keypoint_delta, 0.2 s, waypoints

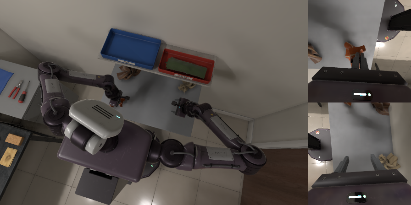R 138 1050 282, -34 88 34, 27 -25 93, 68. L -253 1151 338, 1 100 0, -29 0 -96, 3. Base. Camera 2041, 0 96 28, 100 0 0

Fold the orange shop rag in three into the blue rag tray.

R499491501501500497502502498 L500491500498501495501501504 B499500500
